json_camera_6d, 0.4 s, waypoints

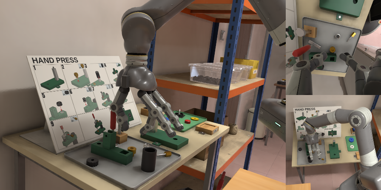R -25 89 749, -4 98 20, 89 13 -44, 38, tips 0 -32 176, 30 124 157, 0 30 178, -30 125 157. Camera 343, 9 -97 -21
{"arm": {"position": [-0.025, 0.089, 0.749], "rotation": [0.460, -0.158, 0.874, 0.887, 0.125, -0.444], "gripper": 0.038, "thumb": [0.000, -0.032, 0.176], "index": [0.030, 0.124, 0.157], "middle": [0.000, 0.030, 0.178], "ring": [-0.030, 0.125, 0.157]}}

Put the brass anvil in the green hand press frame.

{"arm": {"position": [-0.029, 0.135, 0.757], "rotation": [0.270, -0.181, 0.946, 0.962, 0.093, -0.257], "gripper": 0.038, "thumb": [0.000, -0.032, 0.176], "index": [0.030, 0.125, 0.157], "middle": [0.000, 0.030, 0.178], "ring": [-0.030, 0.124, 0.157]}}
